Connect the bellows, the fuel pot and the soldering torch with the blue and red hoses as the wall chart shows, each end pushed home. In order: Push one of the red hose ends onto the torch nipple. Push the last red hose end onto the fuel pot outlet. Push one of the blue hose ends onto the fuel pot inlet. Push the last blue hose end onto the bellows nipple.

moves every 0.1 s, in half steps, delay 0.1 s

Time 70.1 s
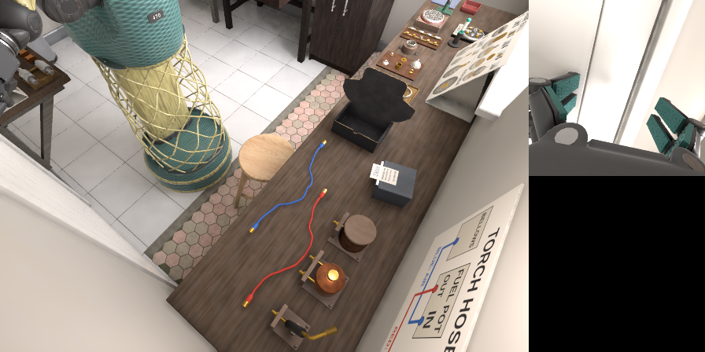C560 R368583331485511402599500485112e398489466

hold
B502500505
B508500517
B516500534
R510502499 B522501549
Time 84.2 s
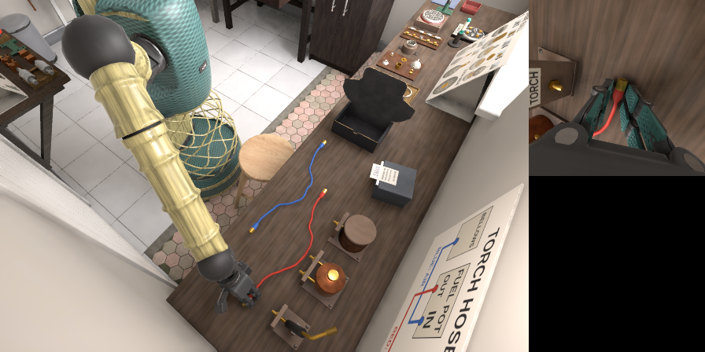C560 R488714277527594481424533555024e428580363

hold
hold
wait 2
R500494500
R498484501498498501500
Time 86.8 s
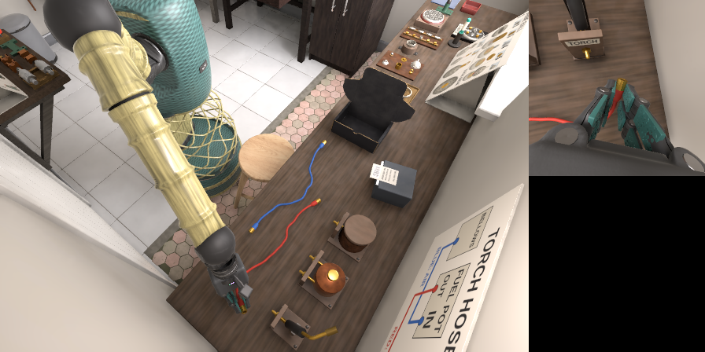C560 R483698273515592463412495452015e424570371

R507496508496484514500
R506496506498488511500
R504500505501492508500
R504502505501494508500
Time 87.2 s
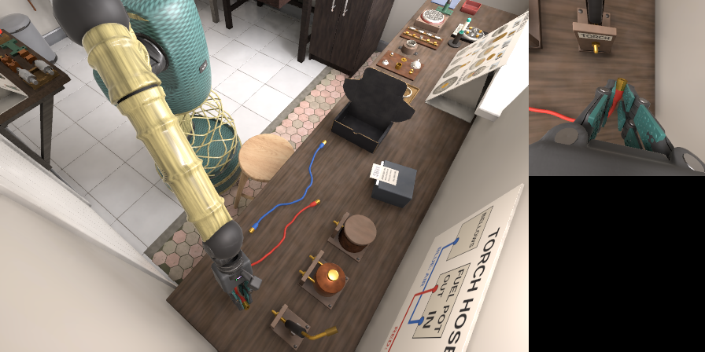C560 R484696275510592462420484441015e427569374

R508500506501492510500
R512498509501488515500e506496506
R516502509502484523500e522502509
R522510507502484529500e542512511
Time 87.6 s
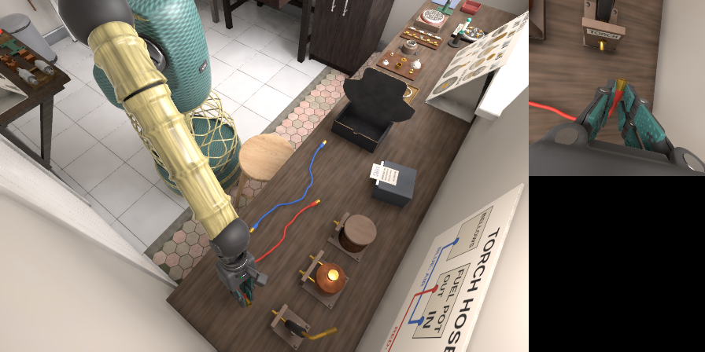C560 R485696276506593463425480437015e429570374

R532520501503488533500e562526508
R536528494503492533500e576540505
R535536490504496530500
R532536489502500525500
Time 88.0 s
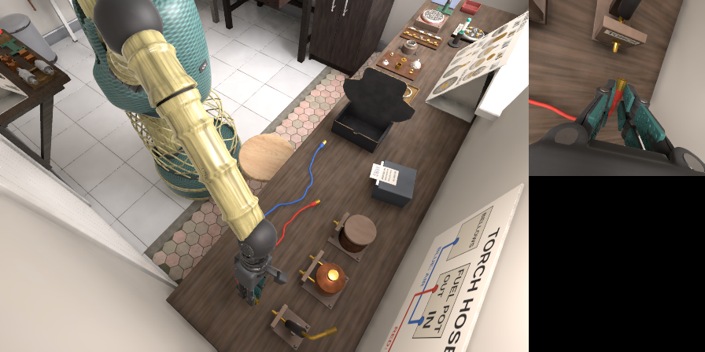C560 R490698277489593465438466430015e443576375

R524528489500502517500
R515518495500500511500
R508510497
hold
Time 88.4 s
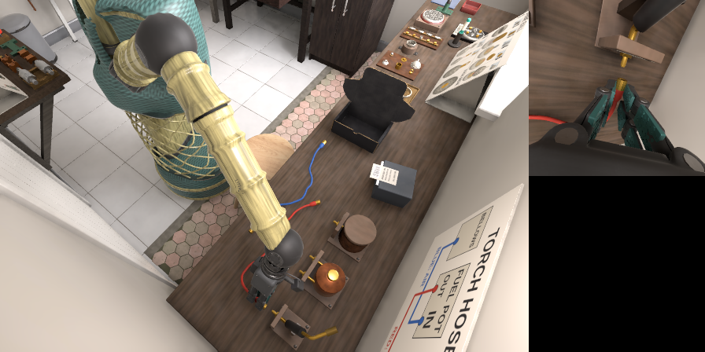C560 R496705275473590466444457429015e455586375

hold
R502502499
hold
R504502501
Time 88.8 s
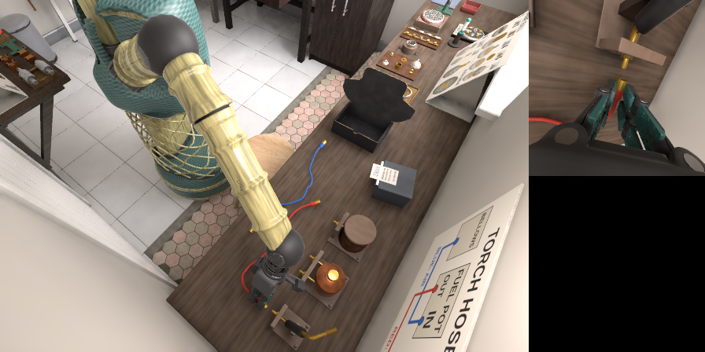C560 R496705275473590466445457429015e455587374

R510504503501502502500
R513504500
R511504496
R509502495
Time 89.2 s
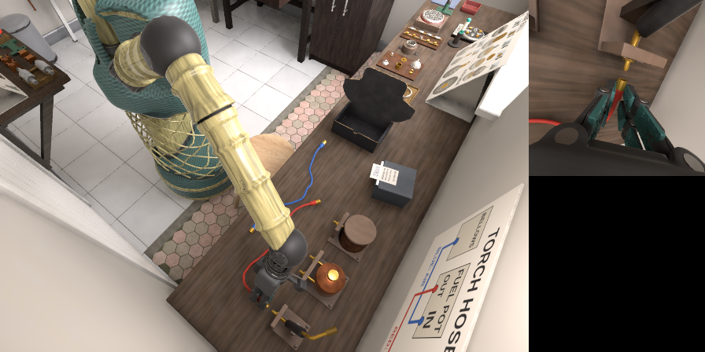C560 R498705275473590467444457429015e456588375

R508502493
R510504492
R510504492
R510504492
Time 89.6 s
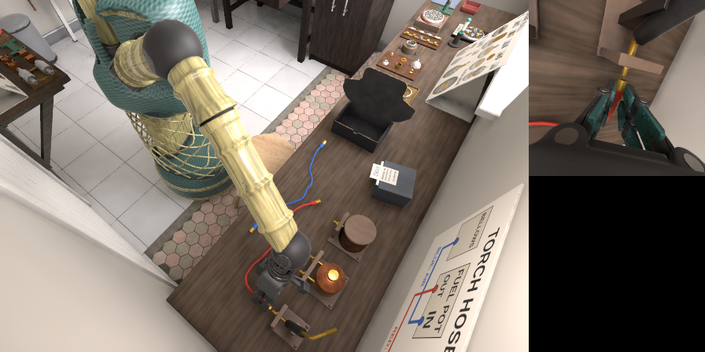C560 R499705274473590467444457429015e457589374

R510504492
R510504492
R510502492
R510500492
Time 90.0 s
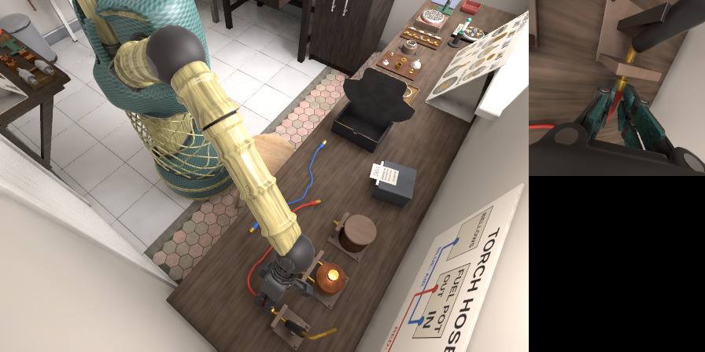C560 R501705273472590467444457429015e458591373

R514502491
R514502491
R515502488
R517502488
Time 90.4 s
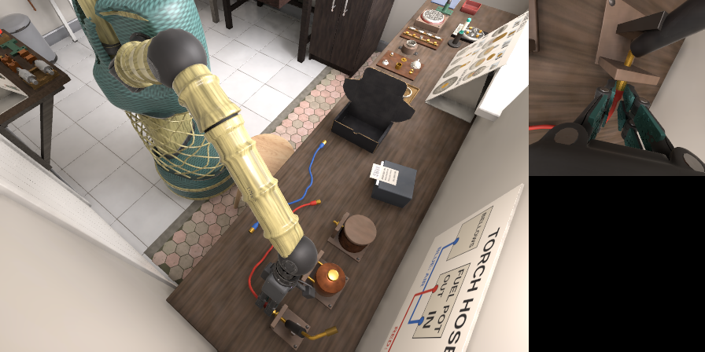C560 R502705272472590468444457429015e458593372

R518502485497498497500
R515502488
hold
hold
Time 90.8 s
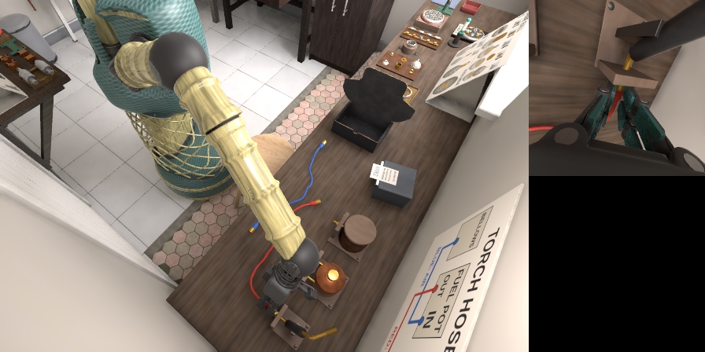C560 R503705271471590468445457429015e459594371

hold
hold
R507502495
R500502500
